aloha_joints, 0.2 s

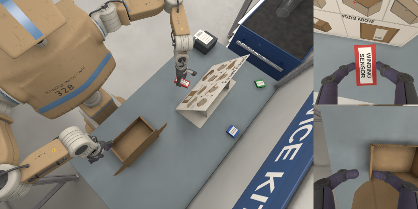R joints 97 18 -96 106 -84 5 90, 354 -145 188, 0 0 -100, 4 100 0, 27, tips 0 -22 130, 0 21 131. L joints 102 66 -121 108 -63 -10 -125, 365 439 118, 16 4 -99, 24 -97 0, 39, tips 0 28 146, 0 -28 146. Torso joints 627. Base. Camera 601 -29 1049, -25 26 -93, 73 68 -1
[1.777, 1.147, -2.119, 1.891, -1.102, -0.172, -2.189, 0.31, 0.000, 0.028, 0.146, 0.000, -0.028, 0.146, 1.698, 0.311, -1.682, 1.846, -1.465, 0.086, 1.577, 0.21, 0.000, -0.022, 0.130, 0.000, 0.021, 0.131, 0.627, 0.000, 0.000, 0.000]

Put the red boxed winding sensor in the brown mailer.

[1.778, 1.096, -2.098, 1.922, -1.121, -0.174, -2.137, 0.20, 0.000, 0.018, 0.143, 0.000, -0.013, 0.142, 1.698, 0.311, -1.682, 1.846, -1.465, 0.086, 1.577, 0.21, 0.000, -0.022, 0.130, 0.000, 0.022, 0.131, 0.627, 0.000, 0.000, 0.000]
